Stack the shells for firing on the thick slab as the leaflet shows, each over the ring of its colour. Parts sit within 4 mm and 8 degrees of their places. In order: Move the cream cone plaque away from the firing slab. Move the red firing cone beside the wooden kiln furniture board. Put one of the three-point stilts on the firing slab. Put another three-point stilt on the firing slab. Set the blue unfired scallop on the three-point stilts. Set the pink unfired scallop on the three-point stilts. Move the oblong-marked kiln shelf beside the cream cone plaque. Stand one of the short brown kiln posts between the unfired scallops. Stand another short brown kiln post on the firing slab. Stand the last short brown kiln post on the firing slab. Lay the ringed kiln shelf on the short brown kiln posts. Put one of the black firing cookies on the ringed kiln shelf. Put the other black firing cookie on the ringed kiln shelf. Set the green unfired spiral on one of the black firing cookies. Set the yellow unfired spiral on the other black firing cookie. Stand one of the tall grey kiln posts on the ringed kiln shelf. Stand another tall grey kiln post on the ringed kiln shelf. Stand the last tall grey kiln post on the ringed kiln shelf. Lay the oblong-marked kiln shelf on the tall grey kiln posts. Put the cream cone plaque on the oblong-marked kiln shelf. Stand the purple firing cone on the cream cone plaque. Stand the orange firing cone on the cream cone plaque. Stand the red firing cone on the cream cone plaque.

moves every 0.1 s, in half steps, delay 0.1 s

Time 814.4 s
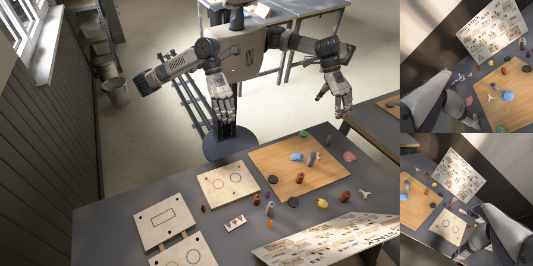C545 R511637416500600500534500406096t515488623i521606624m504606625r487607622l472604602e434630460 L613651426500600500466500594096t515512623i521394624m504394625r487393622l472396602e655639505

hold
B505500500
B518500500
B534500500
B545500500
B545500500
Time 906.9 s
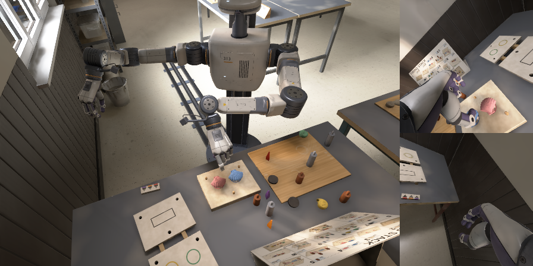C545 R381649440500600500457500410018t515530624i524563625m507564625r490541566l478539560e398637536 L502675386506599486474515595040t515491616i515416617m506457574r490459566l478461560e575643427

L500424500e498420505
L501456502e503450505
L500480500e502476504
hold
hold
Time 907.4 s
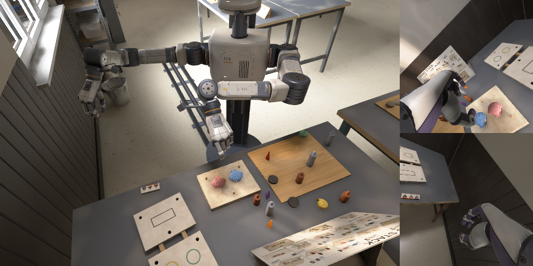C545 R381649440500600500457500410018t515530624i524563625m507564625r490541566l478539560e398637535 L502661386506599486474515595040t515491616i515416617m506457574r490459566l478461560e575628428

hold
hold
R500508500e500506500 L500508500e500508500
R500522500e500520500 L500522500e500522500
R500536500e500536500 L500538500e500538500
R500548500e500546500 L499548498e500548500
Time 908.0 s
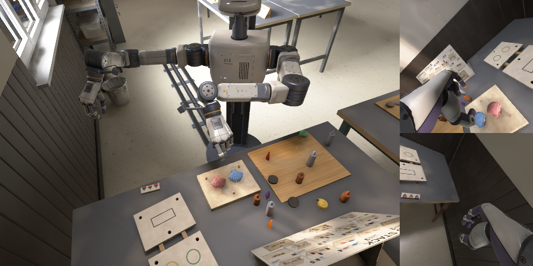C545 R381652440500600500457500410018t515530624i524563625m507564625r490541566l478539560e398639536 L502664386506599486474515595040t515491616i515416617m506457574r490459566l478461560e575629428

R500558500e500552504 L500558500e502554499
R500560500e500550504 L500558500e502554499
R500552500e501548502 L500552500e502550499
R500544500e500544500 L500544500e500544500
R500542500e499542498 L500542500e500542500
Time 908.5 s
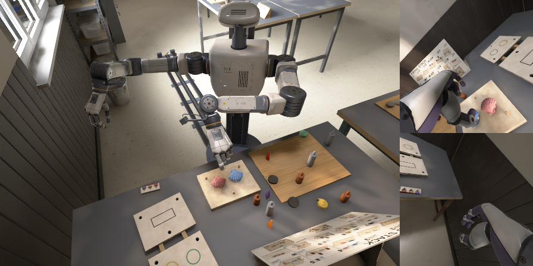C545 R381665440500600500457500410018t515530624i524563625m507564625r490541566l478539560e398651536 L502677386506599486474515595040t515491616i515416617m506457574r490459566l478461560e575642428

R500540500e500542500 L500540500e500542500
R500540500e500542500 L500540500e500542500
R500540500e500542500 L500540500e500540500
R500540500e500540500 L500540500e500540500
R500534500e501538497 L500534500e500536500
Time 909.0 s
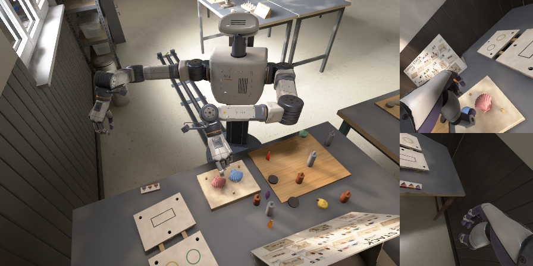C545 R381676440500600500457500410018t515530624i524563625m507564625r490541566l478539560e398662536 L502688386506599486474515595040t515491616i515416617m506457574r490459566l478461560e575653428

R500522500e499534494 L500522500e499528503
R500510500
hold
hold
hold
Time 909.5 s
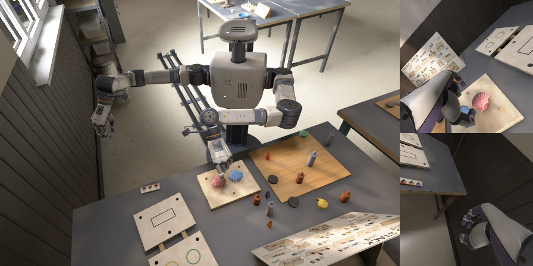C545 R381679440500600500457500410018t515530624i524563625m507564625r490541566l478539560e398668535 L502691386506599486474515595040t515491616i515416617m506457574r490459566l478461560e575658428

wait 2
Lt500501501i500498502
Lt501507505i500491506
Lt500514507i500484507
Lt499517506i501483504
Lt499513502i501491501
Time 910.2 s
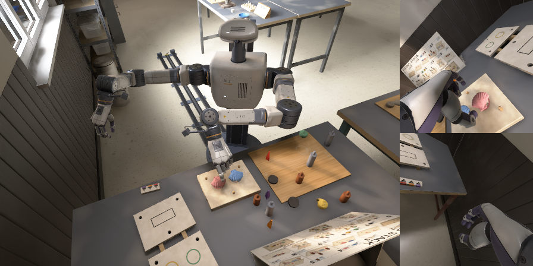C545 R381679440500600500457500410018t515530624i524563625m507564625r490541566l478539560e398668535 L502692386506599486474515595052t516498621i514406623m506457574r490459566l478461560e575658428

Lt501508500i501495499
Lt501504499
hold
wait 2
Rt508503500i501507501m500502501
Rt532517495i502526501m500515505r500497508l501500503
